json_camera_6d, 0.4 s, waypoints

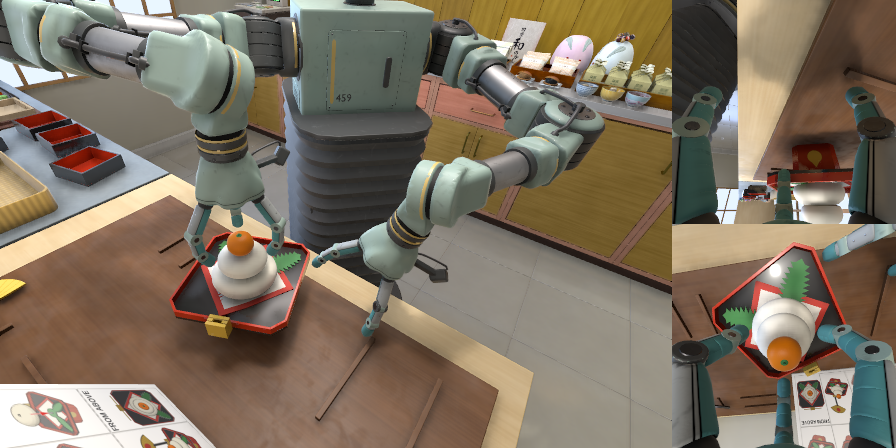R -148 26 510, -5 78 63, 29 61 -74, 87, tips 0 -52 146, 44 25 146, -45 26 147. L 40 109 593, -40 63 66, 16 76 -63, 142, tips 0 82 147, 71 -41 147, -72 -41 146. Base. Camera 515, 5 -77 -63
{"right": {"position": [-0.148, 0.026, 0.510], "rotation": [0.955, -0.144, 0.258, 0.291, 0.611, -0.736], "gripper": 0.087, "thumb": [0.000, -0.052, 0.146], "index": [0.044, 0.025, 0.146], "middle": [-0.045, 0.026, 0.147]}, "left": {"position": [0.040, 0.109, 0.593], "rotation": [0.903, 0.147, 0.404, 0.158, 0.761, -0.629], "gripper": 0.142, "thumb": [0.000, 0.082, 0.147], "index": [0.071, -0.041, 0.147], "middle": [-0.072, -0.041, 0.146]}, "base": [0.000, 0.000, 0.000]}

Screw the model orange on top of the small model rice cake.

{"right": {"position": [-0.148, 0.029, 0.512], "rotation": [0.926, -0.199, 0.321, 0.375, 0.597, -0.709], "gripper": 0.087, "thumb": [0.000, -0.052, 0.146], "index": [0.045, 0.025, 0.146], "middle": [-0.044, 0.026, 0.146]}, "left": {"position": [0.040, 0.109, 0.593], "rotation": [0.903, 0.146, 0.405, 0.159, 0.761, -0.629], "gripper": 0.142, "thumb": [0.000, 0.082, 0.147], "index": [0.071, -0.041, 0.147], "middle": [-0.071, -0.041, 0.147]}, "base": [0.000, 0.000, 0.000]}
